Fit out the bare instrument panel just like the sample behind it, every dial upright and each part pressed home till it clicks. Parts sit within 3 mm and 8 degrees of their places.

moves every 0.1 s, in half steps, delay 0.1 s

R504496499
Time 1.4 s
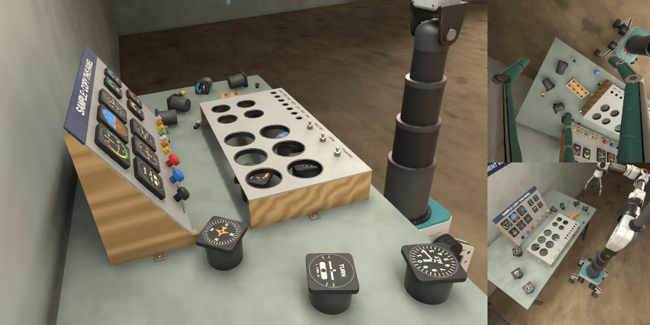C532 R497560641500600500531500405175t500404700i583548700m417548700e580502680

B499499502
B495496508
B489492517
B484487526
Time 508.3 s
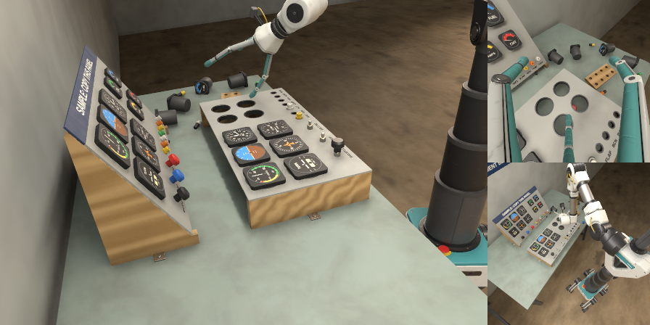C532 R485595540434562543573540555175t500403699i584549700m416548699e529462536

R503498497
hold
hold
R511508482500504500500
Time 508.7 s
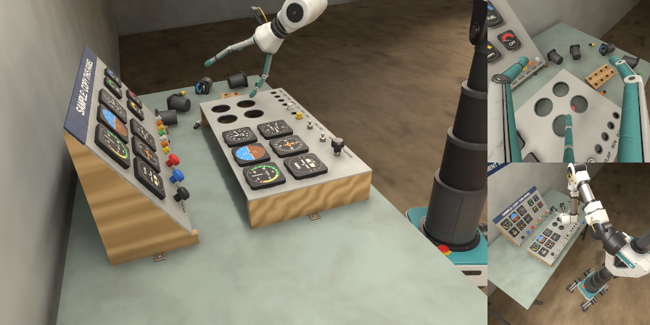C532 R485595540434562543573540556175t500403699i584549700m416548699e529462536

R518518463499508498500
R523532451499510496500
R522538456499510498500
R514546471
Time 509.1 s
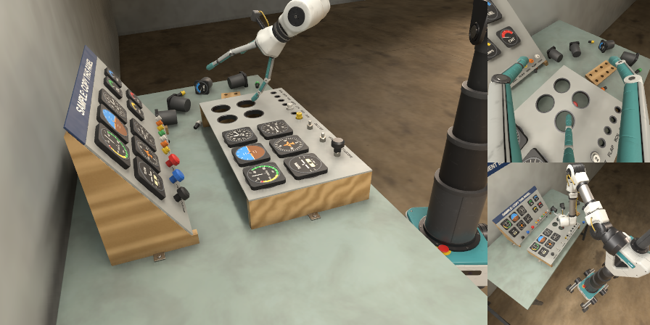C532 R488598535437563545576539552175t500403699i584549700m416548699e526468533

R505552488
R491554505501500502500
R478552517504500505500
R469550524508500512500
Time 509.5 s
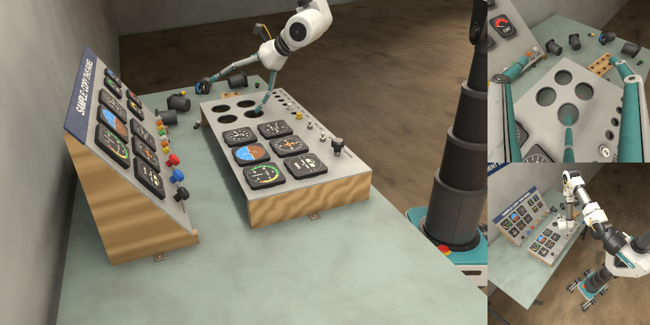C532 R488607533437562547577539551175t500403699i584549700m416548699e523477528

R466550527514500519500
R464550527521500527500
R465546529527500536500
R467544529528500538500
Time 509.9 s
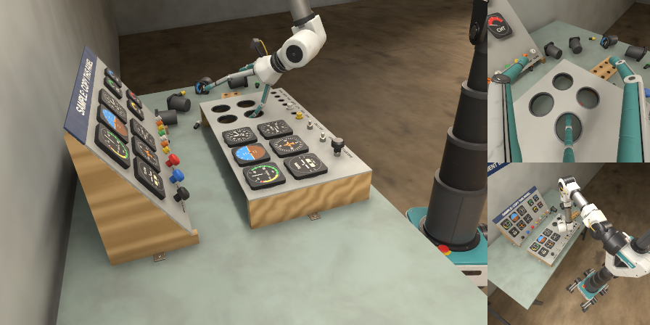C532 R482615538431551551572543554175t500403699i584549700m416548699e519492520

R474540524527502534500
R490528522517514522500
R508514521507528510500
R521502521500540500500
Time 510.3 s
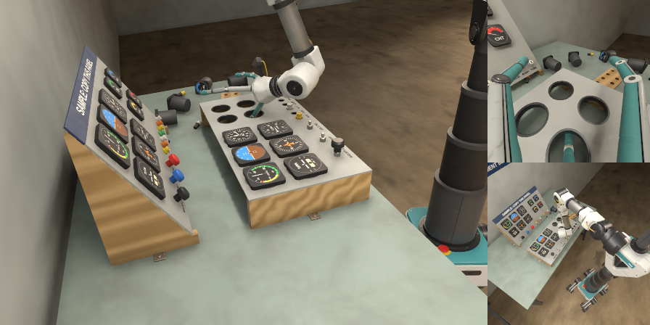C532 R477620542426531560567547558175t500403699i584549700m416548700e518507513

R527498521497546497500
R529496521495548497500
R530498518495548497500
R532498518498548499500
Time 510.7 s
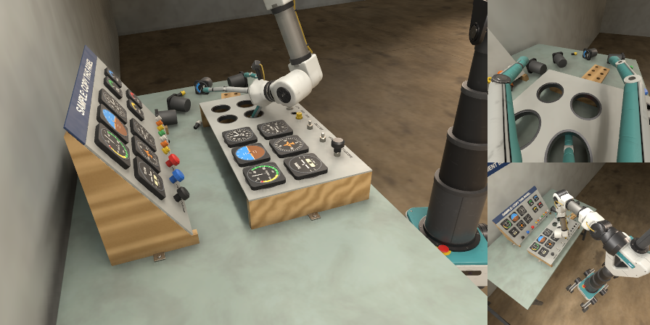C532 R482620547443533575579548539175t500403699i584549700m416548700e518506513

R534498515500548500500
R533498513502548499500
R535498513504548501500
R534498511504548501500
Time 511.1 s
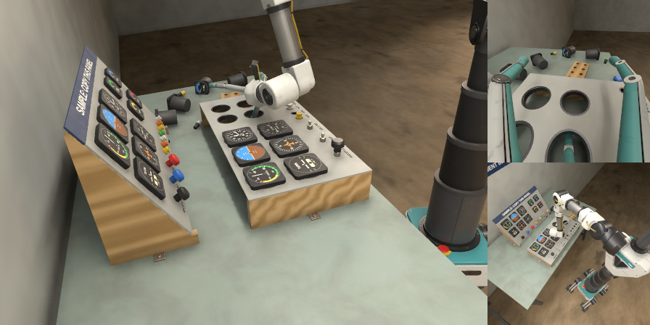C532 R488620550465533588587547516175t500403699i584549700m416548700e518507511

R536498510507548502500
R534496509507548502500
R536498508509546502500
R533498507508542500500
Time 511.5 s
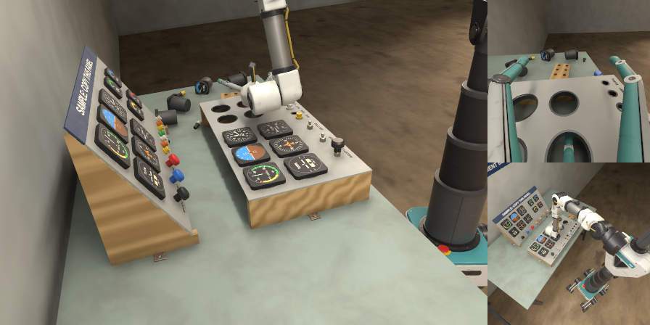C532 R495620552490530595588548495175t500403699i584549700m416548700e519510509

R531498506510538499500
R528498504510532499500
R524498503510528499500
R524498503510526499500e509536474
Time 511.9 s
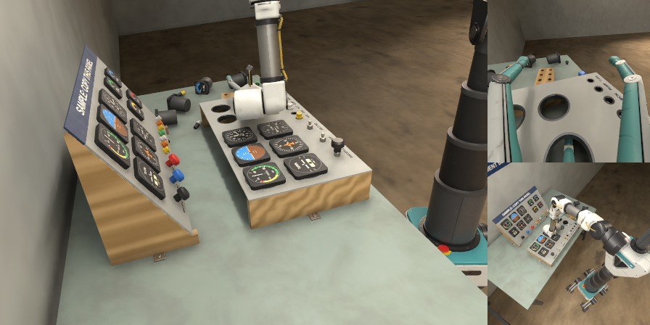C532 R501620553510524596585549479175t500403699i584549700m416548700e519515506

R523498506508526500500e509536472
R524498505506524498500
R523496506504524499500
hold
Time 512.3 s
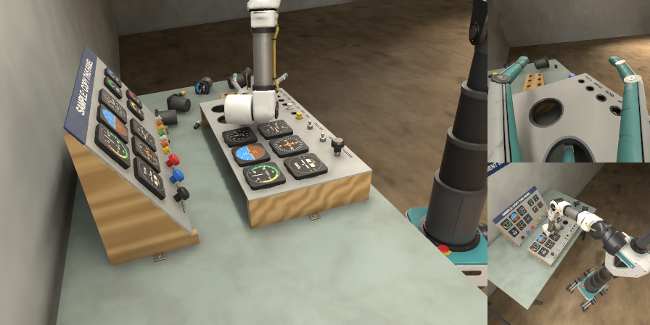C532 R506620554524520595582549469175t500403699i584549700m416548700e520519503

R508494500
R496486487494496502500
R487474470485488505500
R482462459469488509500
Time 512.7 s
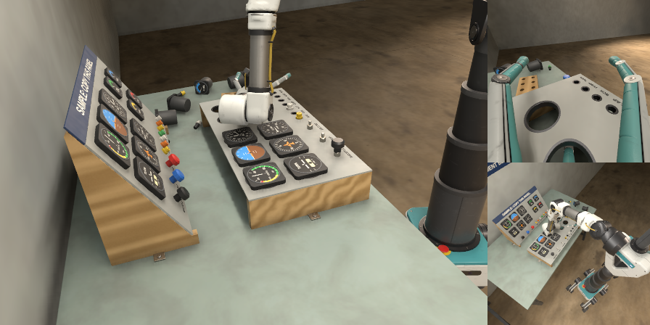C532 R507619553528521594580549466175t500403699i584549700m416548700e520516504

R485454455456494513500
R490456457448498513500
R493458460450500513500
R494452458459500510500
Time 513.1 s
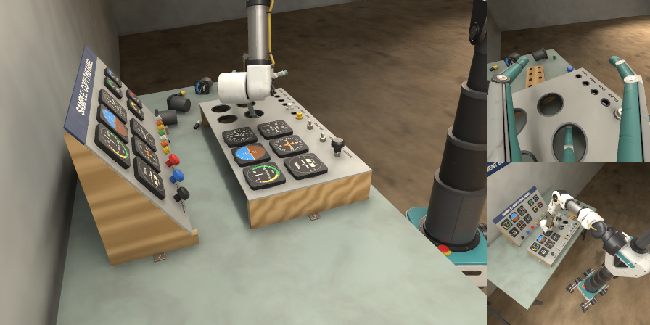C532 R503614545522544587579545458175t500403699i584549700m416548700e518497517

R490440451471500508500
R490430453483500505500
R493426460
R497444476
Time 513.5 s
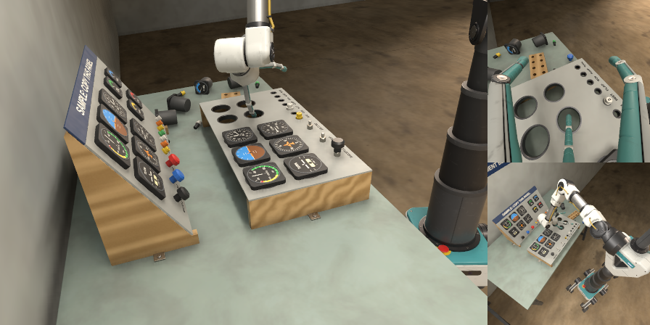C532 R501606537519558579577541451175t500403699i584549700m416548700e520487525

hold
hold
hold
hold
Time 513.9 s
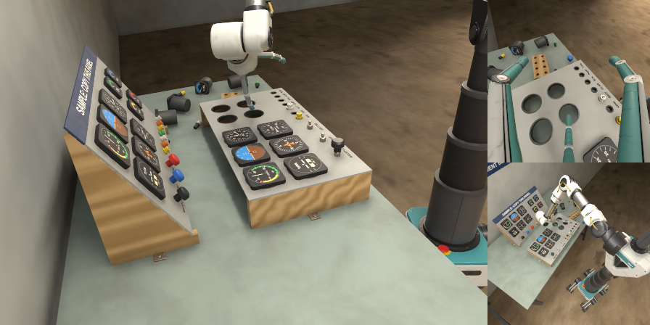C532 R501601535519559579577541451175t500403699i584549700m416548700e521485527

hold
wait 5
Re497500484
hold
Re495494468
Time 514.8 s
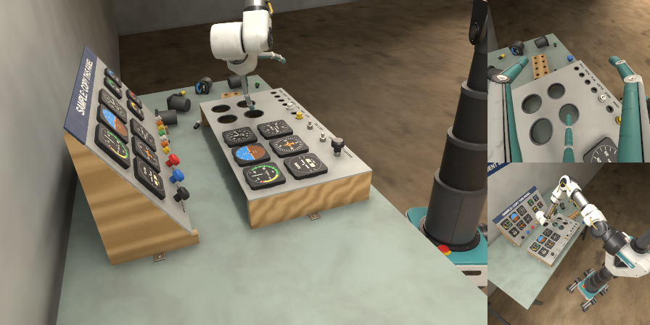C532 R501601535519559579577541451175t500403699i584549700m416548700e521484525

Re497488468
Re496488464
Re496492466
Re497492468
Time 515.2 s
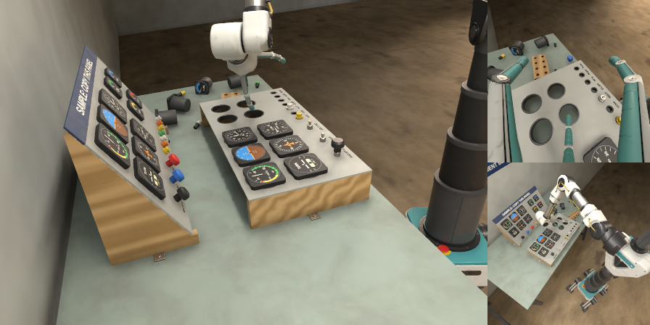C532 R501601535519559579577541451175t500403699i584549700m416548700e520481521

Re497496468
Re498492465
Re498494465
Re499494467
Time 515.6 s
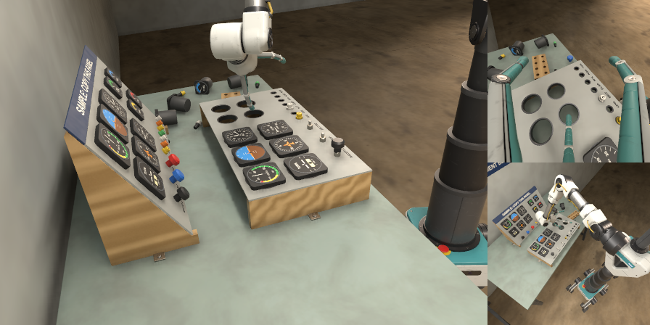C532 R501601535519559579577541451175t500403699i584549700m416548700e520479516

Re499496467
Re499496463
Re499496463
Re499498463
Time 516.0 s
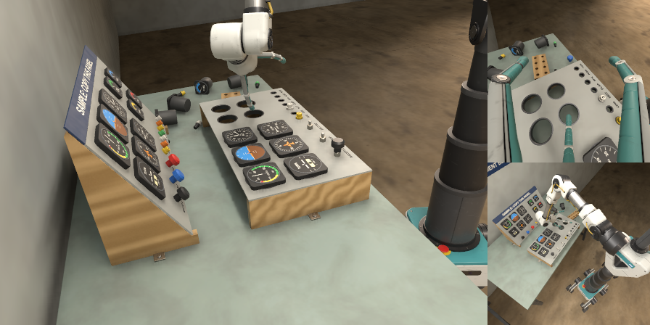C532 R501601535519559579577541451175t500403699i584549700m416548700e520476510

hold
hold
hold
hold
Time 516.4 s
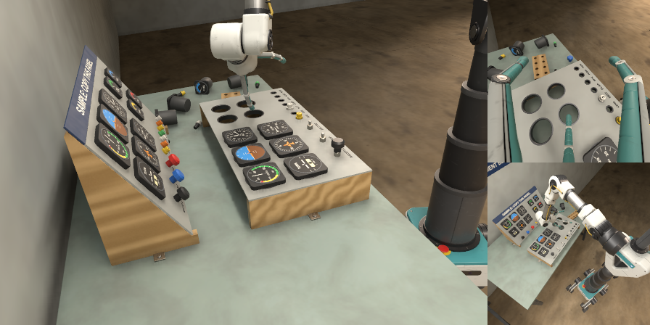C532 R501601535519559579577541451175t500403699i584549700m416548700e521475507

hold
B500500499
B499502492
B497506481
B495509470
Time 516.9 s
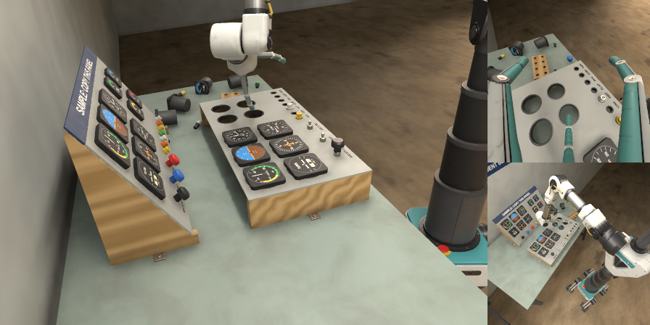C532 R502601537521558578576541450175t500403699i584549700m416548700e522475511

B493513459
B492516448
B491518439
B491520432
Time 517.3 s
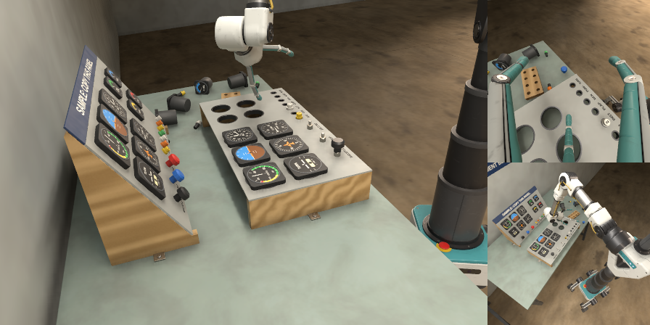C532 R513601561531559575569541440175t500403699i584549700m416548700e530474534

B490522426
B489523423
B489523421
B489523421
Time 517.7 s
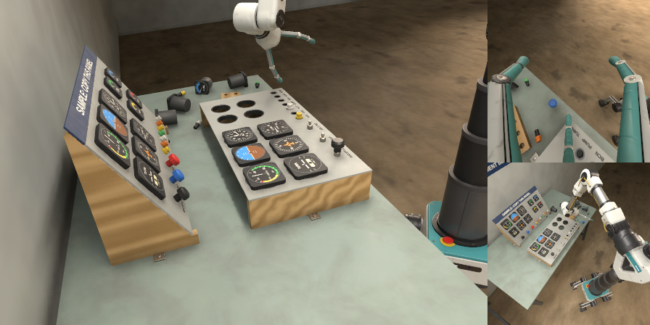C532 R538601597546559566554541426175t500403699i584549700m416548700e549475567

B489523423
B490522427
B491520432
B491518439
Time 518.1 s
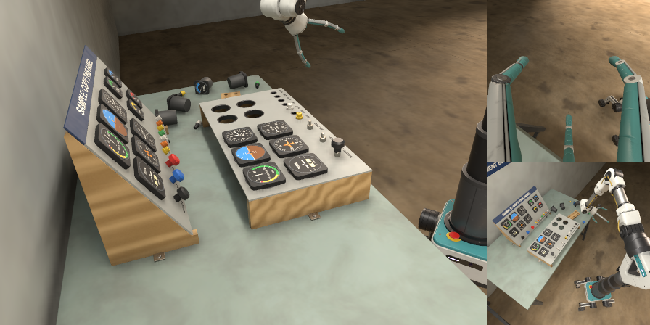C532 R571601627560559554536541416175t500403699i584549700m416548700e574475595

B492515448
B494512458
B496509470
B497506482
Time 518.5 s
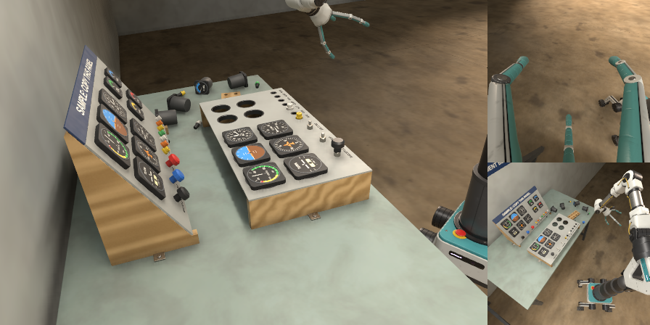C532 R595601641567559545524541412175t500403699i584549700m416548700e592475608

B499502492
hold
hold
hold
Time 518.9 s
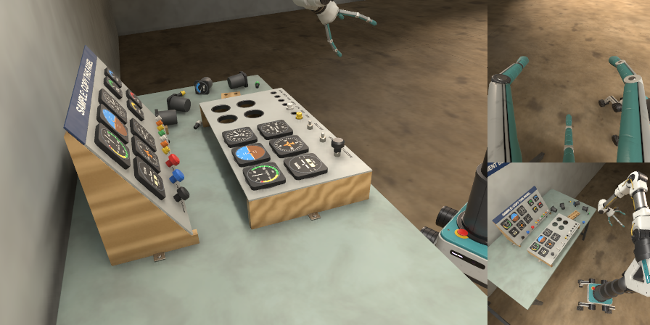C532 R599601643568559544522541411175t500403699i584549700m416548700e593475609

hold
hold
R483500484490500515500t500503500i497498500m503499500
R458506471480500531500t500508502i490494503m510494503
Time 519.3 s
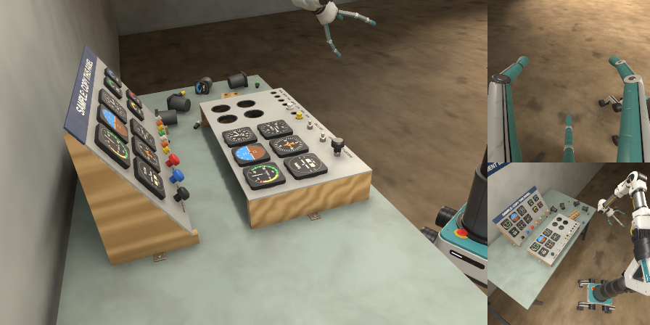C532 R599601643568559544522541411175t500404699i584548700m416548700e594475609

R432510453470502546500t500502500i499499499m501499500
R419514443463502559500t500504500i499499499m502499499
R410516435458502564500i500500498
R409518433457502567500t500504499i497498499m503499499
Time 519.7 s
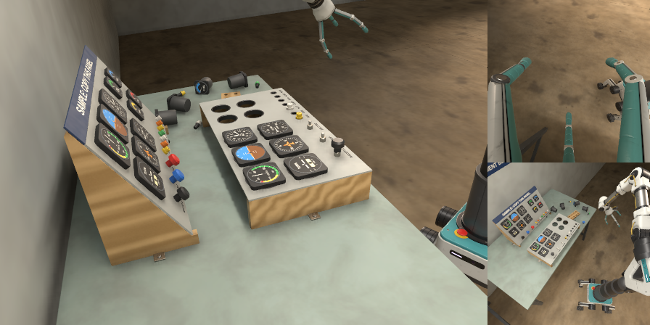C532 R587605635551580532512530405167t500410700i579545700m422545700e598464609

R415520431457502567500t500504500i496498500m504498500
R422520433458502562500t500504500i496498500m504497500
R436518439464502554500t500505500i495498500m504497500
R446518445469502549500t500504500i496498500m504497500
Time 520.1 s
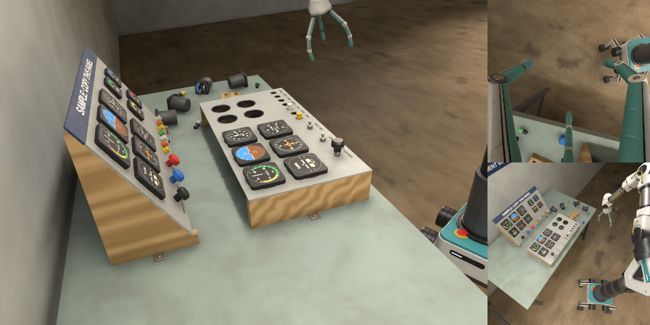C532 R570610623519598510504509401156t500416700i573542700m427542700e605457612

R451520441470502548500t500504500i496497500m504498500
R451524433467502551500t500507501i491494502m509495502
R453528418463500557500t500523502i472483503m528484503
R456530409461500559500t500502499i498499499m502499499e457532481
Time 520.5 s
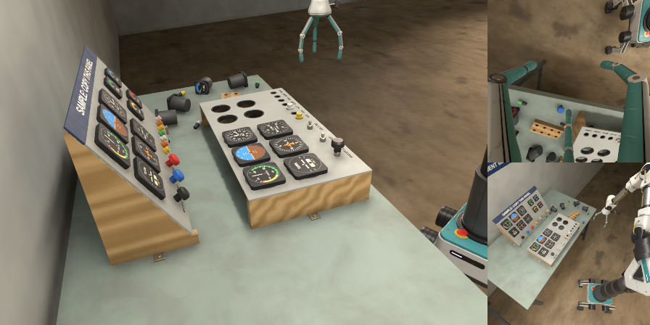C532 R560614612492599492503492400136t500424700i564537701m436537701e606457612

R463528411464502556500t500499499i502501498m498501498e454544484
R471524417469502551500t500496499i508505498m492505498e473560508
R477524421469502549500i501501499e487574527
R480526418469502549500i499500500m501499500
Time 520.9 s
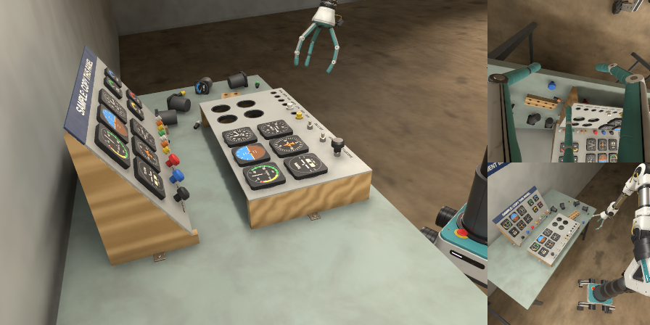C532 R552618597463589473508474404127t500429700i560534700m440535700e599464610

R482532403464502554500t500504500i497499500m503498500
R480538391460502562500i496498500
R484540382457502567500t500504500m503498500
R487540379457502567500t500504500i496498500m503498500
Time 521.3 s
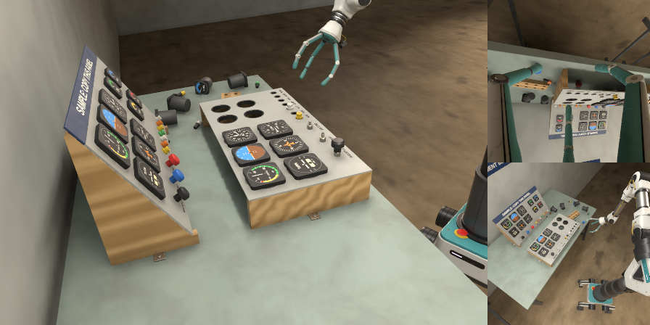C532 R546622580439567457517459411120t500433700i557533700m442533700e597485615

R493538383458502564500t500504500i496497500m503498500
R494534393463502557500t500504500i496497500m503498500
R490526409470502546500t500504500i497498500m503498500
R484518425477502534500t500504500i498499500m504498500
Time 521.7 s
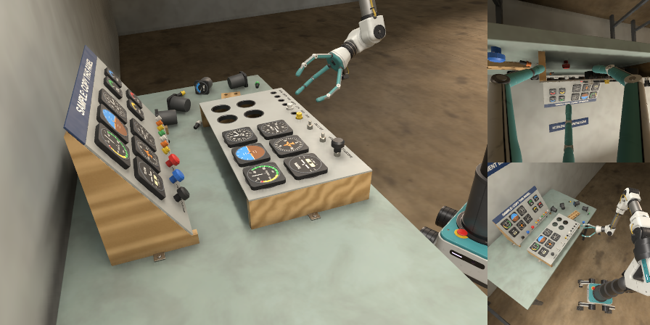C532 R543627561422532447533448421110t500438700i552530700m446531700e596515614

R485510448486502523500t500508500i488493500m511494500
R489504470t500501500i499500500m501500500
R494502487m498501500
R498500494499500502500
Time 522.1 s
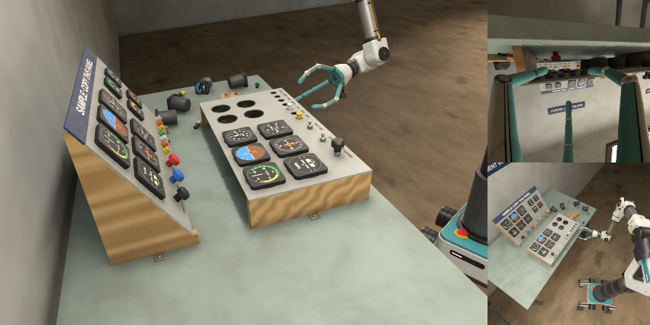C532 R541628553418517445539446425098t500443700i547527700m452528700e597525611

Ri502501500
hold
R502496499
hold
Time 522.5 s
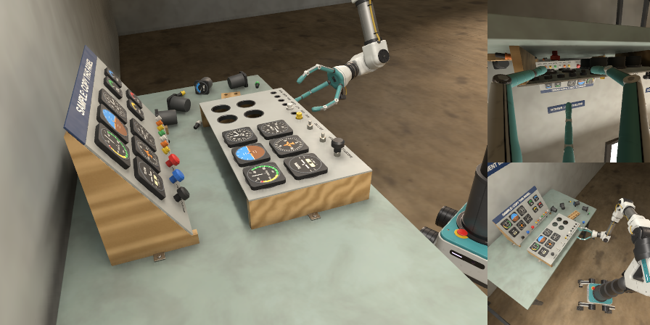C532 R540628552418516445539446425104t500442700i550529700m450529700e597526611

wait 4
R501496502
hold
hold
R502498499
hold
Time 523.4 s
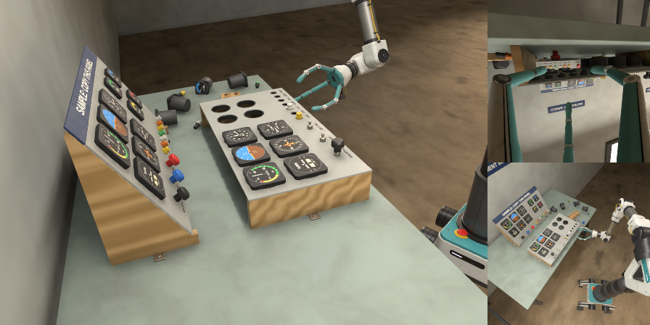C532 R540628553418516445539446425104t500442700i550529700m450529700e597525611

hold
R514500498506490505500t500496500i504502500m496502500
R523502500514478511500i503502500m497502500
R529504500517470514500t500493500i506503500m494504500
R531504499517468516500t500497500i503501500m497502500
R529504498517468516500t500494500i506503500m494504500
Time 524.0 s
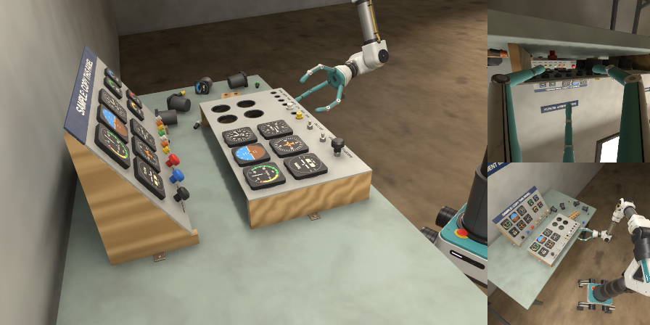C532 R544629552424516437550453427116t500435700i555532700m444532700e598525612

R528504496515470516500t500497500i504502500m497502500
R519504492515474514500t500494500i506503500m495503500
R511502486510478512500
R504500484507486508500m497501499
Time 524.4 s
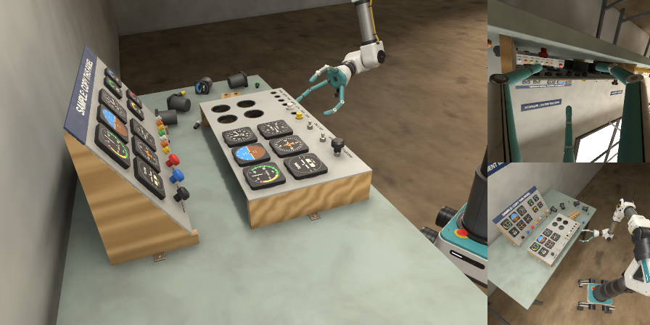C532 R548630551433515427565464433128t500429700i562535700m439535700e598526612

R500500487504490505500
hold
R501498496
hold
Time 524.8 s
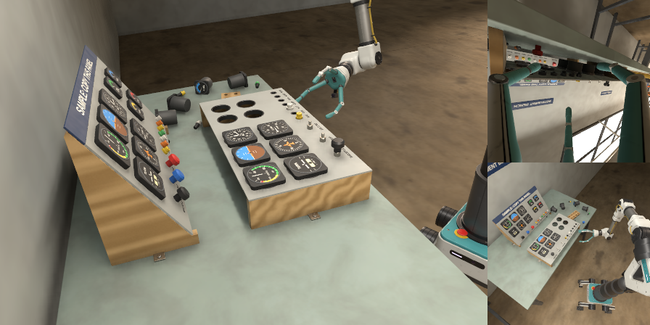C532 R548630549437515424570468436131t500428700i563536700m437536699e598526612

hold
hold
R489498491501508502500t500497499i502502499m498502500
R472498483499514502500
R453498476499514502500t500498500
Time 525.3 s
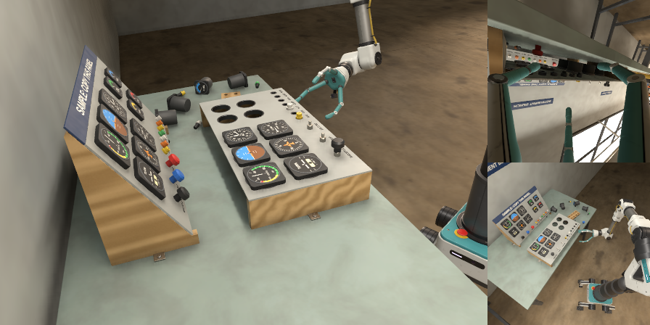C532 R546630548435515426568468434136t500426699i564537699m436537699e598527611

R440498472
R431498470
R424498470
R424500470
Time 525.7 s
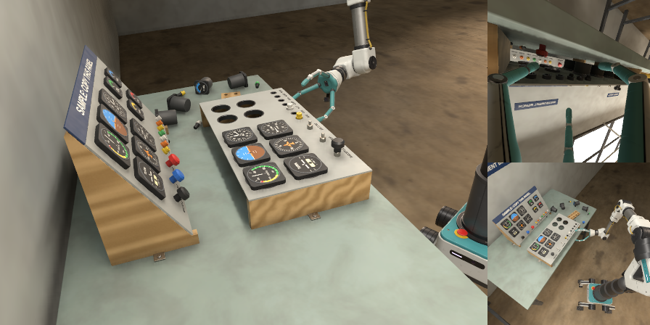C532 R535630544432514428566468432137t500425700i565537699m436538699e597529609

R424500470
R426500468e486522475
R426498470499502498500t500499500i501500501m499500501
R433496472494504495500
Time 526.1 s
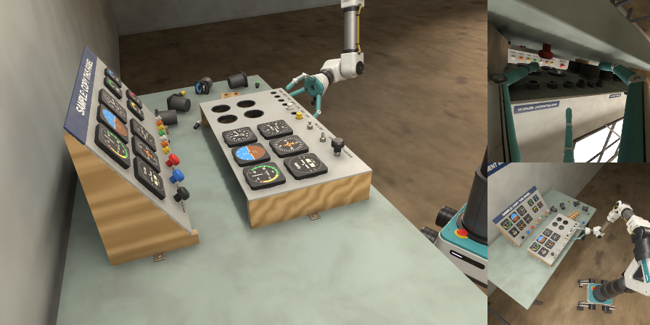C532 R523631539432514428566468432138t500425700i565538699m435538699e595532606

R442492473488506489500i501500500m499500500
R457492475484506482500
R470494476484506475500
R482510474500504477500
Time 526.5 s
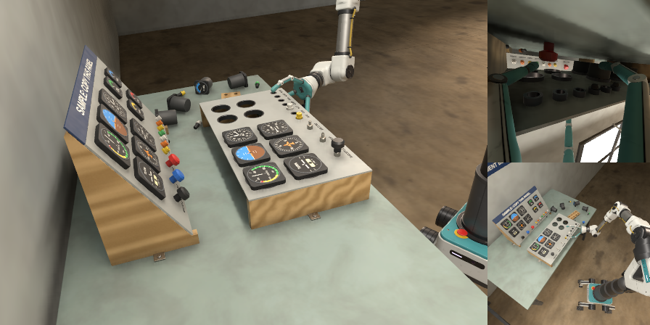C532 R514630535431514429561457433139t500424700i566538699m434538700e594533604

R493522475513500481500i499500500m501500500
R505520488516490489500t500505500i493496501m507496501
R516510504507480496500t500502500i498499500m502499500
R527504513499476498500t500505501i494497501m506497501
